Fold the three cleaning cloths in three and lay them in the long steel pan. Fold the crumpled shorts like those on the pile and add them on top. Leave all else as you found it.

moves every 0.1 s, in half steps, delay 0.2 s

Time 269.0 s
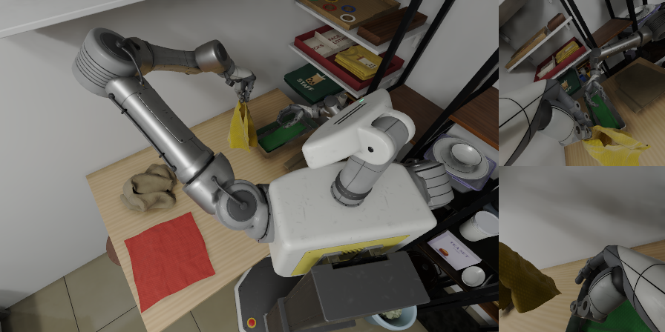C556 R543727465427545449442500582030t515528634i525574636m507573635r489574631e631708390 L498666439500600500420500441000t517460636i525447635m506447636r488449632e430580362

Lt502484495
Lt502484495
Lt502484495
Lt502484495
Lt502484495
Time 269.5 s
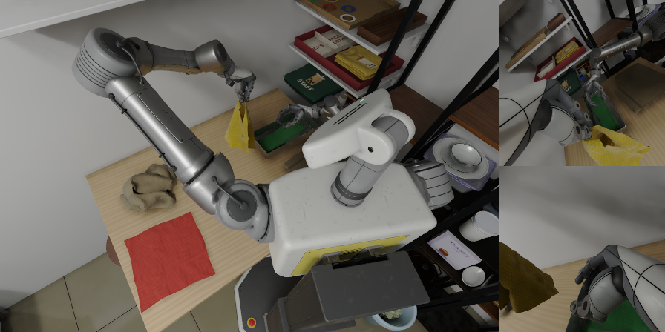C556 R543727465427545449442500582030t515528634i525574636m507573635r489574631e631708390 L498666439500600500420500441000t517460636i525447635m506447636r488449632e430580362

Lt502484495
Lt502484495
Lt502484495
Lt502484495
Lt502484495
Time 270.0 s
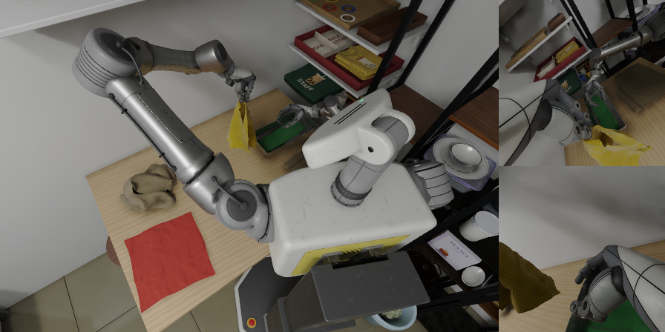C556 R543727465427545449442500582030t515528634i525574636m507573635r489574631e631708390 L498666439500600500420500441000t517460636i525447635m506447636r488449632e430580362

Lt502484495
Lt502484495
Lt502484495
Lt502484495
Lt502484495
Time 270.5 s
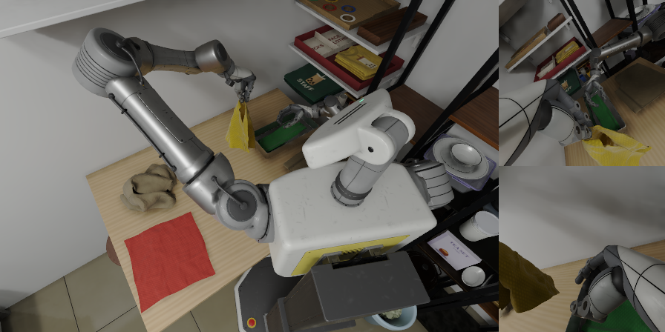C556 R543727465427545449442500582030t515528634i525574636m507573635r489574631e631708390 L498666439500600500420500441000t517460636i525447635m506447636r488449632e430580362

Lt502484495
Lt502484495
Lt502484495e489524508
Lt502484495e474544509
Lt502484495e470554510
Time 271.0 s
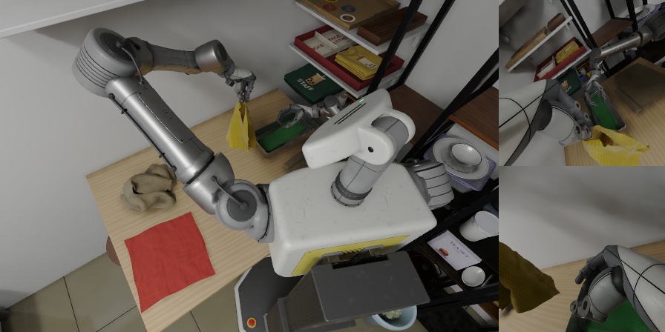C556 R543727465427545449442500582030t515528634i525574636m507573635r489574631e631708390 L498666439500600500420500441000t517460636i525447635m506447636r488449632e430580362

Lt502484495e470556510
Lt502484495e471560511
Lt502484495e473562510
L503498498t502484495e477566512
Lt502484495e479566513
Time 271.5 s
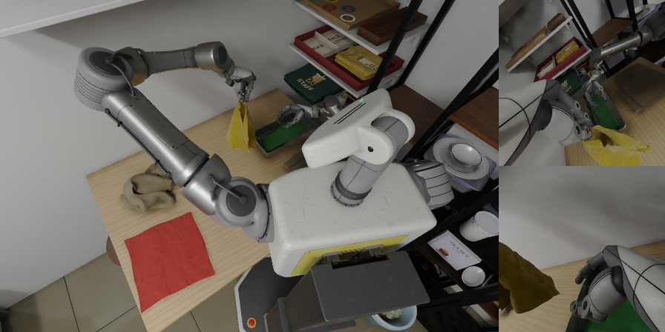C556 R543727465427546449442500582030t515528634i525574636m507573635r489574631e631707390 L498666439500600500420500441000t517460636i525447635m506447636r488449632e423591363

Lt502484495e481570514
Lt502484495e483574515
Lt502484495e486578515
Lt502484495e492576516
Lt502484495e496580518
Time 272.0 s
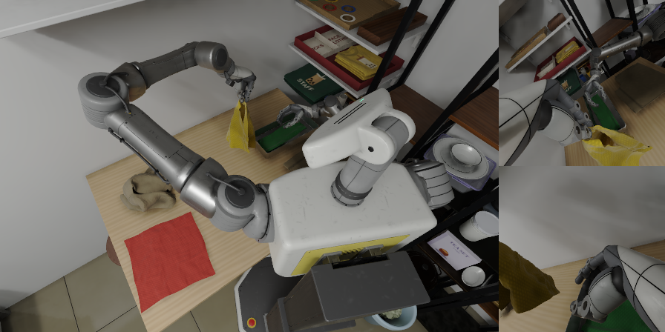C556 R543727465427546449442500582030t515528634i525574636m507573635r489574631e631708390 L498666439500600500420500441000t517460636i525447635m506447636r488449632e417608365

Lt502484495e499584518
Lt502484495e503574518
L502498499t502484495
Lt502484495
Lt502484495
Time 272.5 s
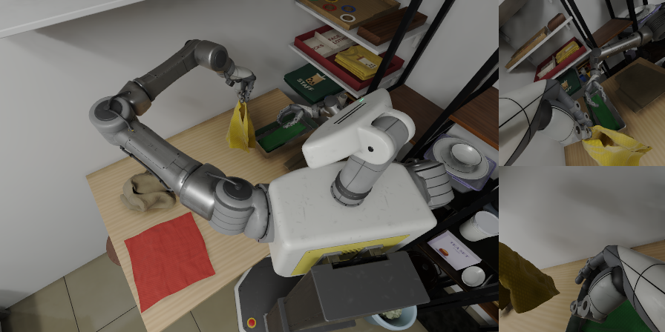C556 R543727465427546449442500582030t515528634i525574636m507573635r489574631e631708390 L498666439500600500420500440000t517460636i525447635m506447636r488449632e415628368

Lt502484495
Lt502484495
Lt502484495
Lt502484495
Lt502484495
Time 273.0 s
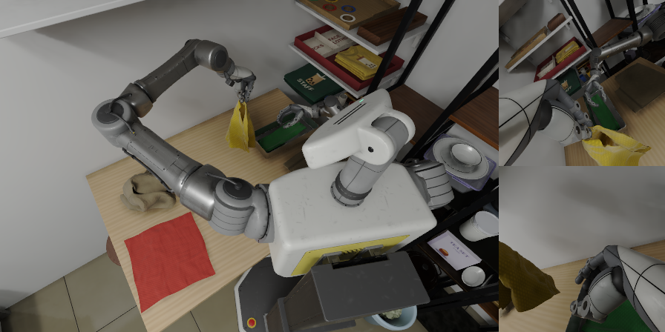C556 R543727465427545449442500582030t515528634i525574636m507573635r489574631e631708390 L498666439500600500420500441000t517460636i525447635m506447636r488449632e415629368

Lt502484495
Lt502484495
L501498494500504500500t502484495
R499498496498500501500 L499496496500510500500t502484495
R498500494498498501500 L498496494500516500500t502484495
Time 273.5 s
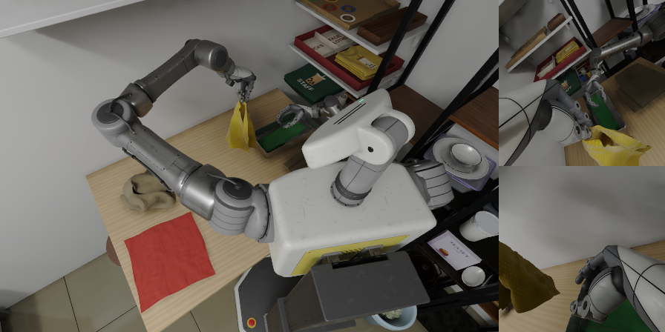C556 R543727465427545449442500582030t515528634i525574636m507573635r489574631e631708390 L498666439500600500419500441000t517460636i525447635m506447636r488449632e415629368

R496500495498498501500 L497496492500520500500t502484495
R496500495500498503500 L497496492500522500500t502484495
R495500494498498504500 L497496492500522500500t502484495
R495500494 L496496491500524500500t502484495
R495498494498498501500 L496494491500524500500t502484495
